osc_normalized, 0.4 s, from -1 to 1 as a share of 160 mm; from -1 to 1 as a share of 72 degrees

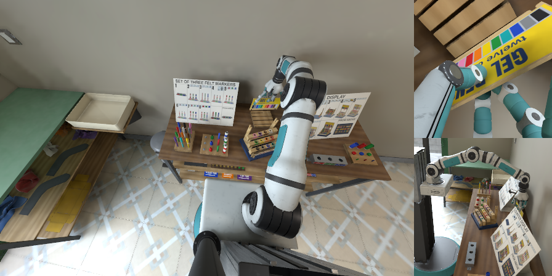R 755 -140 164, 0 0 -100, 99 15 0, 1, tips 0 -7 146, 95 -31 142, 6 7 147, -6 7 148, -92 -30 145. Base. Camera 11 193 844, 51 5 -86, 10 -99 0

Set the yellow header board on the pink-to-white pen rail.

[-0.429, 0.108, 0.315, 0.000, -0.013, 0.063, 1.00, 0.000, 0.000, 0.000, -0.024, 0.010, 0.016, 0.000, 0.000, 0.000, 0.000, 0.000, 0.000, 0.000, 0.000, 0.000, 0.000, 0.000, 0.000]
